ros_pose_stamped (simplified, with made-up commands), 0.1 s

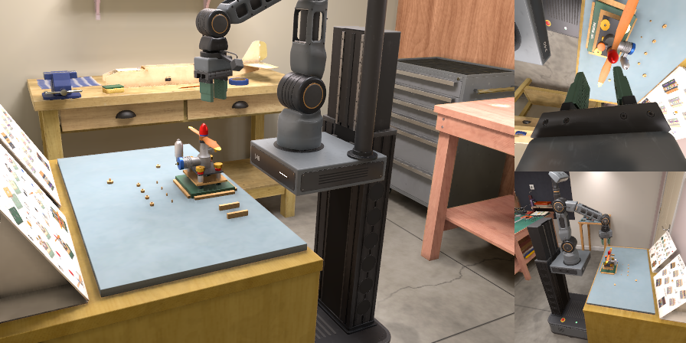R 361 39 277, 0 0 -100, 90 43 0, 40. Base. Camera 852 1285 550, -42 -84 -34, -90 44 2
pose: {position: {x: 0.3606, y: 0.0394, z: 0.2768}, orientation: {x: -0.533, y: -0.846, z: 0.000, w: 0.000}}
gripper: {position: 0.0404}
base: {forward: 0.0000, left: 0.0000, turn_left: 0.000}

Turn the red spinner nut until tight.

finished: true
